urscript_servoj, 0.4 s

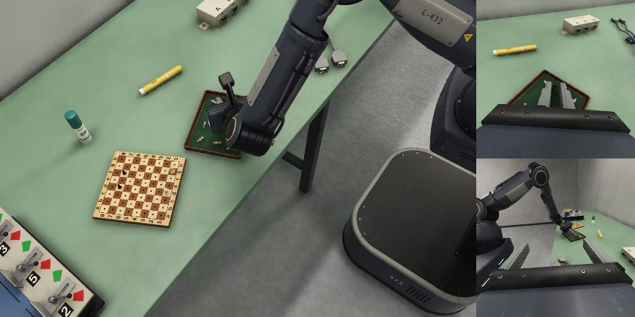R joints 15 45 3 99 60 79 38, 454 -62 215, -9 99 -7, 100 8 -2, 110. L joints 11 61 -49 91 105 74 34, 558 374 33, 70 -48 -53, -57 -82 0, 16. Torso joints 524. Camera 134 809 755, 36 -39 -85, -79 -61 -5
servoj([0.2635, 0.7797, 0.0561, 1.7356, 1.0493, 1.3803, 0.6654]) # right
rq_move(0) # right
servoj([0.1869, 1.0702, -0.8586, 1.5847, 1.8295, 1.2891, 0.5993]) # left
rq_move(217) # left
set_torso([0.524])

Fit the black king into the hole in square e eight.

servoj([0.2011, 1.0929, -0.8477, 1.5590, 1.8248, 1.2928, 0.5947]) # left
rq_move(224) # left
